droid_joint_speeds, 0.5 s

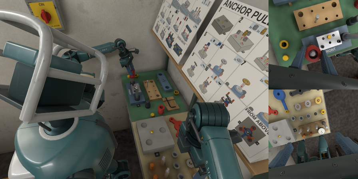R joints 116 33 -89 107 -65 98 -104, 383 -97 1122, 0 0 -100, 0 -100 0, 110. L joints 103 112 -99 98 -81 79 -42, 302 580 963, 29 -16 -94, -46 -89 0, 37. Torso joints 389. Base. Camera 202 -268 1605, 9 72 -69, 99 -16 -3

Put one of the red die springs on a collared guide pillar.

[0.00, 0.00, 0.00, 0.00, 0.00, 0.00, 0.00, 0.00, -0.02, -0.01, -0.28, -0.03, -0.01, -0.29, -0.07, 0.76, -0.001, 0.000, 0.000, 0.000]
